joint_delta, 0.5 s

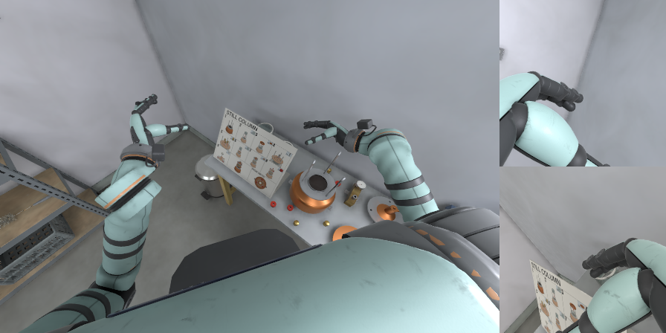R joints -15 40 19 131 84 -61 85, 382 -302 386, 37 86 -35, 87 -45 -20, 81, tips 13 -10 103, 18 89 104, 3 90 105. L joints 15 13 -28 142 0 -75 113, 430 70 506, 69 -68 -25, -72 -59 -38, 81, tips 13 10 103, 18 -89 104, 3 -89 105. Torso joints 370. Base. Head -16 56. Camera 74 -22 768, 52 -15 -84, -28 -96 1

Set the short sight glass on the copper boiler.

R493499505503505502495500 L499497495505495495499500 B552530602
